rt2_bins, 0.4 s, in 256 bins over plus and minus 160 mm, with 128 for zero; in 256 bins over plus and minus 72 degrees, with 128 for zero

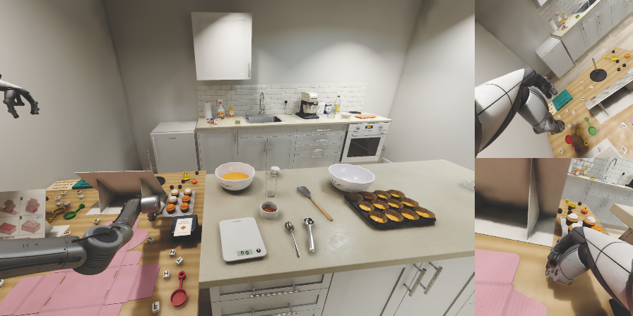R 786 -339 36, 5 39 -92, 99 -14 0, 18, tips 16 33 134, 25 67 135, 7 68 134, -11 47 60. L 802 134 609, 0 0 -100, -100 0 0, 61, tips 12 -12 134, 26 -89 135, 7 -90 135, -11 -43 71. Base. Camera -62 -839 779, 91 3 -41, 3 -100 -1

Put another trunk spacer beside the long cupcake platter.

0 128 128 117 128 128 128 248 128 128 128 128 128 128 128 128 128 128 128 128 128 128 128 128 128 128 104 128 128 128 128 128 128 128 128 128 128 128 128 128 128 128
